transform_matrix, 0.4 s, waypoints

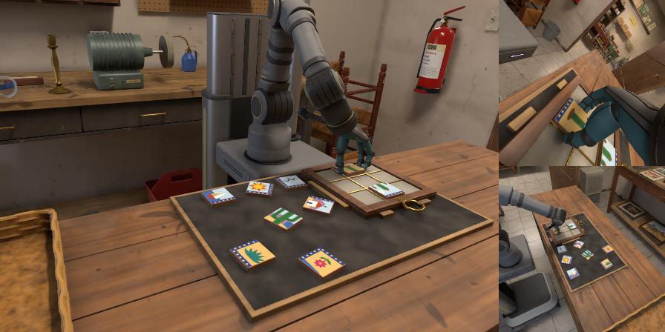R 385 17 40, 9 1 -100, 1 100 1, 48, tips 12 9 104, 18 69 105, 3 69 105. Base. Camera 927 -573 372, -79 46 -41, 49 87 5
matrix: -0.996 0.008 0.089 0.385 0.009 1.000 0.012 0.017 -0.089 0.013 -0.996 0.040; gripper: 0.048; thumb: 0.012 0.009 0.104; index: 0.018 0.069 0.105; middle: 0.003 0.069 0.105
base: 0.000 0.000 0.000

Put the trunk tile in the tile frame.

matrix: -0.996 0.009 0.085 0.383 0.009 1.000 -0.002 0.017 -0.085 -0.001 -0.996 0.040; gripper: 0.033; thumb: 0.013 0.017 0.104; index: 0.018 0.063 0.105; middle: 0.004 0.066 0.104
